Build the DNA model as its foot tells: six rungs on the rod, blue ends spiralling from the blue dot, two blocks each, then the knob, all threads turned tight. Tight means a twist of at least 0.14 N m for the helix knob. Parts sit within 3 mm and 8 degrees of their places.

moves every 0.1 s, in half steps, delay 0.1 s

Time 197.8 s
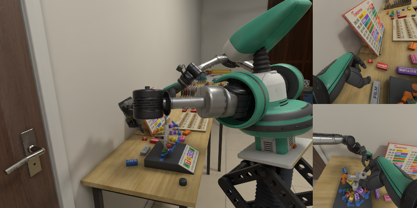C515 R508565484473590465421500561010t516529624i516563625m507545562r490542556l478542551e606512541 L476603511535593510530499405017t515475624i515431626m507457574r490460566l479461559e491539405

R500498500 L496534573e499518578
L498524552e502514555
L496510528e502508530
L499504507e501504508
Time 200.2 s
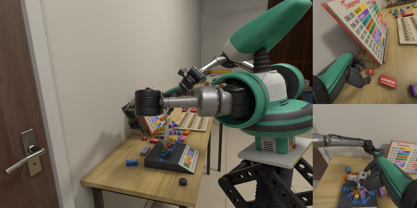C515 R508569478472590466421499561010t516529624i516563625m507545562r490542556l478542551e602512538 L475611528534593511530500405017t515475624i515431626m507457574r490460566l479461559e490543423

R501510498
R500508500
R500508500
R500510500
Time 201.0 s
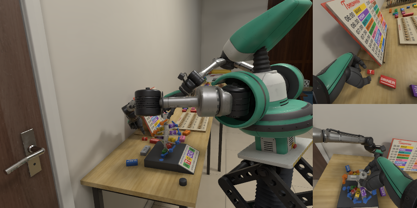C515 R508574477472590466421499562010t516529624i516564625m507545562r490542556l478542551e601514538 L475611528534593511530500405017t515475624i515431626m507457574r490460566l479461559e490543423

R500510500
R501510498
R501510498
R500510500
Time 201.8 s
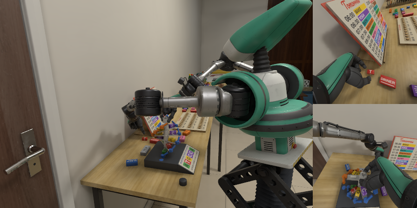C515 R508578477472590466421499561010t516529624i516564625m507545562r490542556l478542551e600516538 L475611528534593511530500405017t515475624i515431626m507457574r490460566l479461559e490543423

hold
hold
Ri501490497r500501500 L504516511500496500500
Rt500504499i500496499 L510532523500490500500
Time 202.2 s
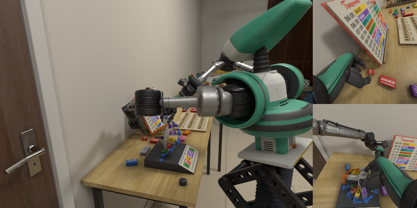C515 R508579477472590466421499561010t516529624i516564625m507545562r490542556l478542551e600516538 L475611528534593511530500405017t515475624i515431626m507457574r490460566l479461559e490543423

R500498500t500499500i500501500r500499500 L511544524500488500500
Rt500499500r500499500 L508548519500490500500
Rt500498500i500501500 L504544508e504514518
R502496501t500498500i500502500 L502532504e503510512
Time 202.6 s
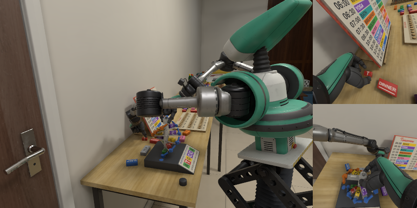C515 R508579478472590466421499561012t516528624i515565626m507545562r490542556l478542551e600516538 L477620533534593513537500407017t515475624i515431626m507457574r490460566l479461559e491546428

R509476507t500496500i500504500 L500516500
R515454517t500492500i500508500m500499505r500499504l500498504
R518444522i500507500m500499506r500499503l500499503
R520448520m499500506r500499507l501498505
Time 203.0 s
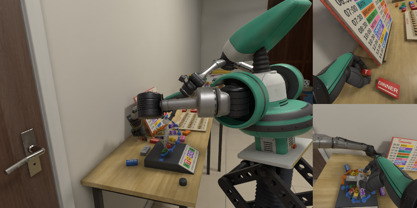C515 R510574479472590466421499562018t516523625i515570626m507544563r490542557l478541551e603514540 L477625533533593513538500407017t515475624i515431626m507457574r490460566l479461559e491548429

R511468511m499500506l500499502
Rm500500506
Rr500500502l500500502
R500500500m500500502r500500502
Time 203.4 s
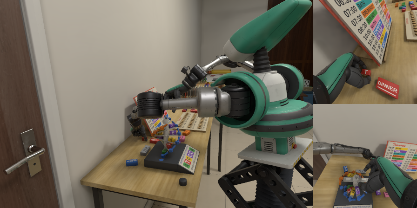C515 R512567482472590466421499562025t515519624i515574626m506544572r490541564l478540555e607511541 L477625533533593513538500407017t515475624i515431626m507457574r490460566l479461559e491548429

hold
Rl501500502
Rr500500501
R502500501 L500498500
Rl500500501
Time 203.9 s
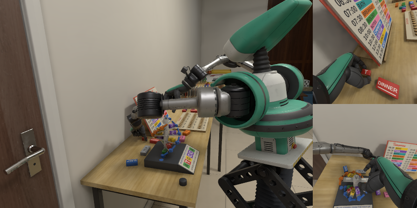C515 R512567482472590466421499562025t516519624i515574626m506544574r490541566l479539559e607511542 L477625533533593513538500407017t515475624i515431626m507457574r490460566l479461559e491548429

L502498501
hold
hold
R515500520500504500500 L500502500t499495500i500506500
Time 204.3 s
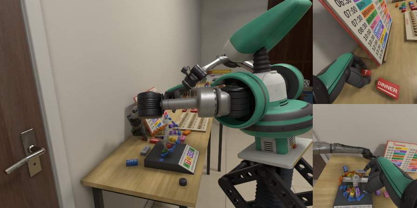C515 R512567482472590466421499562025t516519624i515574626m506544574r490541566l479539559e607512542 L477625533533593513538500407017t515475624i515431626m507457574r490460566l479461559e491548429

R534500544500508500500e543492523 L497504500
R551504568499512502500 Lt500495500i501506500
R563508585499514502500 Lt500496500i501506500
R567516596500516500500 Lt500496500i500506500
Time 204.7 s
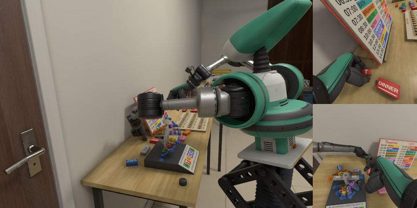C515 R520568494469589467426499567025t516519624i515574626m506544574r490541566l479539559e616511547 L477625533533593513538500407009t515471624i516437626m507457574r490460566l479461559e492548430

R565520599500516500500 Lt500500499i500503500
R563528601497516500500e598526531 Lt501496499i501505498
R562532599497518500500e598526524 Lt501491497i502509496m500500497r500500497l500500498
R561534601500518500500 Lt501493498i501505498
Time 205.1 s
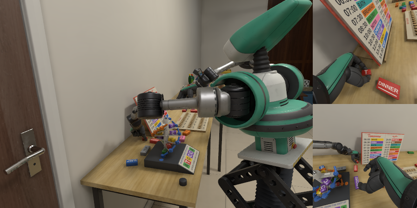C515 R534573516464588470435499576025t516519624i515574626m506544574r490541566l479539559e637516556 L477625533533593513538500407007t515471624i516440626m507457574r490460566l479461559e491548430

R559536600500516500500 Lt500494499i500503499m500500497r500500497l501500497
R559538600499516502500 Lt500495499m500500497r500500497
R558536601499518502500 L501496498m500500497l500499498
R558536601500518500500e578534488 L498476493m500500497r500499498
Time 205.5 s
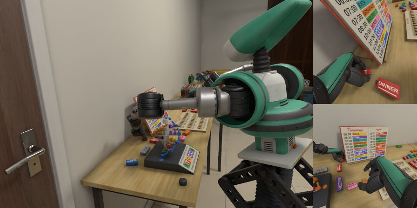C515 R547581538459588474445499583025t516519624i515574626m506544574r490541566l479539559e658525558 L477625533533593513538500407006t515469624i516439625m507456570r490460562l479461556e491548430

R559536600500518500500e572532486 L494450482
R559536600499518502500e568534482 L488430467500498500500r500499499l500499499
R559536600499516502500e562530480 L481418452i501505499m500500499
R559536600502516501500 L479410443500498500500
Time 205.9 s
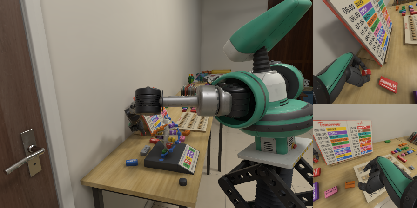C515 R559589560456587478456500590025t516519624i515574626m506544574r490541566l479539559e674533555 L475614528533593514539500408006t515469624i516439625m507456568r490459560l478460555e490543424

R557536599502518501500 L478408437500498500500t500494498i501506498m500499499r500499499l500500499
R559538600499518502500 L475406435500498500500t500493498i501507498m500499498r499499498l500500498e506468428
R558536601499518502500 L476408433498498499500t500491498i501508498m500500497r499499497l500499498e509474433
R558536601500518503500 L476408433498496499500i501509497m500500497e511482437
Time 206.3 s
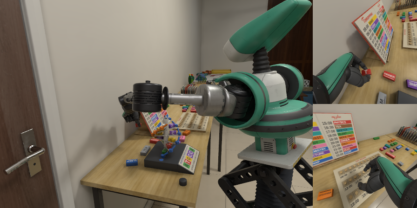C515 R572598583452586484468500595025t516519624i515574626m506544574r490541566l479539559e684539551 L470594514532593515541501409007t515469624i516440625m507455566r490458559l478459553e491535408

R559536600500518503500 L475408435t500489497i502511496r500499498l500499499e511486440
R559538600499518502500 L478414437498498499500t500490497e514490450
R557536599502518501500 L480424444498498499500t500488497l500500499
R556534594502516501500 L483440456500498500500m500499499
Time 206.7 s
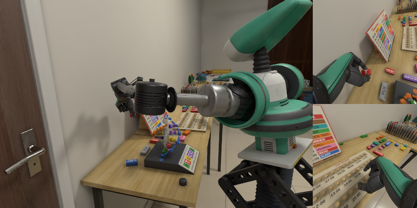C515 R584605605449585490481500598025t516519624i515574626m506544574r490541566l479539559e687541549 L465575501532593516543501410006t515469624i516440625m507456564r490457556l478458552e494532395

R550532588500514500500 L489458469
R540524569500512500500 L494476485t501490497i501509497
R529516548502510501500 L498492496t500494499i500506499l501500500
R514508524 Lt500495499i500505499m499501502r500501501l501500501
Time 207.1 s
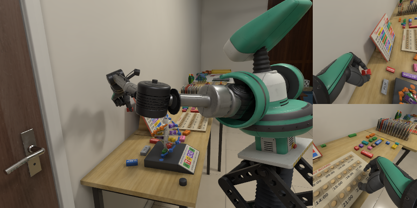C515 R594612623448585495490500599025t516519624i515574626m506544574r490541566l479539559e685541551 L463567495532593516544501410006t515469624i516440625m507455563r490457556l478458551e495532390

R504500508 Lm499501503r500501502l501501502
R500498500 Lr500501502
Lm500500502
hold
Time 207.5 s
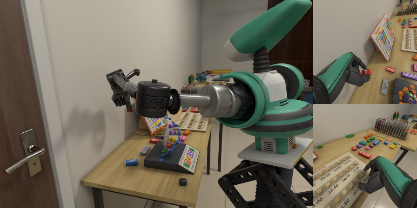C515 R595612625447585496491500600025t516519624i515574626m506544574r490541566l479539559e684542551 L464567495532593516543501410006t515469624i515439626m506456565r490458558l478459553e495532390

hold
hold
R500500497 L498500499
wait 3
B500498502
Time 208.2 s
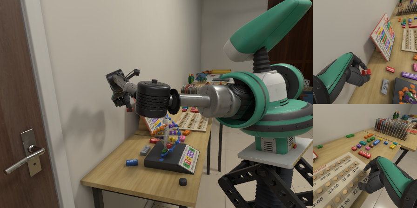C515 R595613624447585496491499600025t516519624i515574626m506544574r490541566l479539559e684542551 L463567495532593516543501410006t515469624i515439626m506456566r490458558l478459553e495532390

B501491509
B503482520
B504473531
B505465540
